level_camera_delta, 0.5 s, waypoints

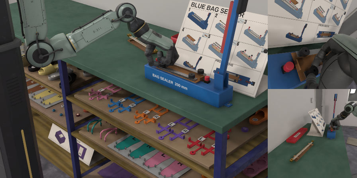R 76 724 1572, 3 100 -3, 99 -3 -10, 7, tips 23 37 129, 24 74 131, 8 52 79, -13 49 71. Base. Camera 795, -2 46 89, 100 5 0

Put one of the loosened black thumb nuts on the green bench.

R498495500500470500493t501514493i503485492m500501497r500501497 B500500500
